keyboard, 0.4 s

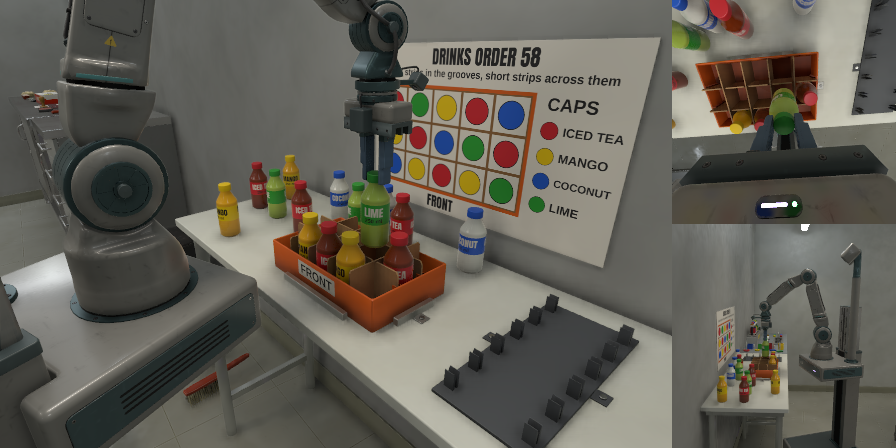R 63 206 689, 0 100 0, 63 0 -78, 28. Base. Camera 434, -1 39 92, 100 2 0

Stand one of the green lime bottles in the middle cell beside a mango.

> f32 w1 x4
